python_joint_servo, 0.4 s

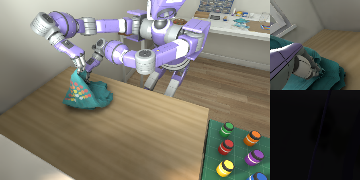R joints 133 30 -72 53 125 -100 -70, 587 -131 1010, -2 9 -100, -25 96 9, 0, tips 14 33 124, 21 48 125, 5 49 127, -13 48 122. L joints 120 -15 -92 82 35 -91 99, 519 -238 850, 23 -9 -97, -97 0 -23, 0, tips 13 -44 124, 21 -49 125, 5 -54 125, -13 -47 122. Torso joints 283. Base. Camera 897 420 1404, -58 -45 -67, -61 79 -1
right.servo_j([2.320, 0.519, -1.265, 0.925, 2.174, -1.745, -1.216])
right.gripper.move(0.000)
right.move_thumb(0.014, 0.033, 0.124)
right.move_index(0.021, 0.048, 0.125)
right.move_middle(0.005, 0.049, 0.127)
right.move_ring(-0.013, 0.048, 0.122)
left.servo_j([2.101, -0.263, -1.607, 1.437, 0.611, -1.586, 1.733])
left.gripper.move(0.000)
left.move_thumb(0.013, -0.044, 0.124)
left.move_index(0.021, -0.049, 0.125)
left.move_middle(0.005, -0.054, 0.125)
left.move_ring(-0.013, -0.047, 0.122)
torso.move(0.283)
base.move(0.000, 0.000, 0.000)

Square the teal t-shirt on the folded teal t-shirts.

right.servo_j([2.318, 0.520, -1.265, 0.927, 2.173, -1.744, -1.216])
right.move_thumb(0.020, 0.069, 0.108)
right.move_index(0.018, 0.029, 0.115)
right.move_middle(0.005, 0.037, 0.120)
left.servo_j([2.083, -0.290, -1.620, 1.414, 0.554, -1.566, 1.768])
left.gripper.move(0.001)
left.move_thumb(0.019, -0.076, 0.106)
left.move_index(0.019, -0.029, 0.116)
left.move_middle(0.005, -0.044, 0.120)
left.move_ring(-0.013, -0.048, 0.121)
